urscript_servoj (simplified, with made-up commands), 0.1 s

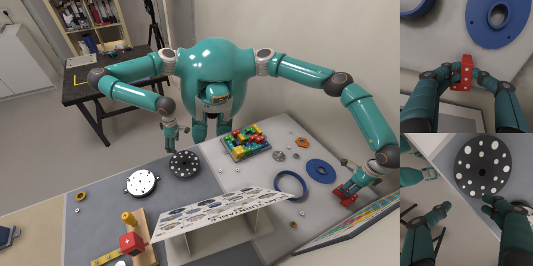R joints 92 70 -76 125 -85 82 -97, 373 -184 111, 0 1 -100, 99 -15 0, 56, tips 0 -37 146, 12 36 147, -12 36 147. L joints 93 70 -105 47 -62 75 123, 547 537 72, 0 1 -100, -67 74 0, 16, tips 0 17 145, 12 -16 147, -12 -16 146. Torso joints 475. Base. Camera 872 -31 787, -64 -4 -76, -4 100 -2
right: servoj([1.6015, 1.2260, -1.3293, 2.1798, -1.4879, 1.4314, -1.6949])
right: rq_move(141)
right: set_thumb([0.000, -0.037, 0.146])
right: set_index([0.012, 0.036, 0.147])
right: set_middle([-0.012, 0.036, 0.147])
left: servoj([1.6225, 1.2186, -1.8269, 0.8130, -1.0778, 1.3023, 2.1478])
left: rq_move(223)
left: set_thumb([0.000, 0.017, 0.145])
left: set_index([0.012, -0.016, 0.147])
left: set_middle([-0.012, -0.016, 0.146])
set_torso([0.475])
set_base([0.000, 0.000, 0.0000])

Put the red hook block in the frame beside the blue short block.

right: servoj([1.6030, 1.2287, -1.3280, 2.1819, -1.4871, 1.4317, -1.6947])
right: set_index([0.012, 0.037, 0.147])
right: set_middle([-0.012, 0.037, 0.147])
left: servoj([1.7325, 1.2487, -1.8783, 0.8491, -1.0676, 1.3627, 2.1606])
left: rq_move(252)
left: set_thumb([0.000, 0.002, 0.139])
left: set_index([0.012, -0.003, 0.141])
left: set_middle([-0.012, -0.004, 0.142])
set_base([0.000, 0.000, -0.0001])
